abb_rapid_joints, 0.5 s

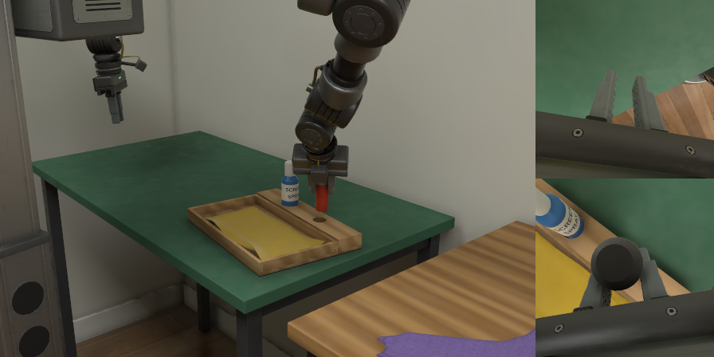R joints 55 63 -113 105 0 -24 76, 447 -348 107, 50 29 -82, 49 -87 0, 27. L joints 81 47 -118 117 -56 -22 99, 402 296 178, 5 -7 -100, -82 -57 0, 20. Torso joints 944. Base. Camera -605 -1078 553, 73 61 -32, 64 -77 -1
T_ROB_R: MoveAbsJ [55.3,62.7,-113.3,105.5,0.2,-24.0,75.9], vmax, fine, tool0;
T_ROB_R: g_MoveTo 27.5;
T_ROB_L: MoveAbsJ [81.2,47.2,-117.9,117.4,-55.8,-21.5,99.3], vmax, fine, tool0;
T_ROB_L: g_MoveTo 19.7;
Set_torso [944.1];
Set_base [0.0,0.0,0.0];

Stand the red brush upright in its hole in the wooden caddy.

T_ROB_R: MoveAbsJ [53.8,62.0,-113.5,104.5,1.8,-23.8,75.0], vmax, fine, tool0;
T_ROB_R: g_MoveTo 21.0;
T_ROB_L: MoveAbsJ [81.2,47.2,-117.9,117.3,-55.8,-21.5,99.2], vmax, fine, tool0;
Set_base [0.1,0.0,0.0];
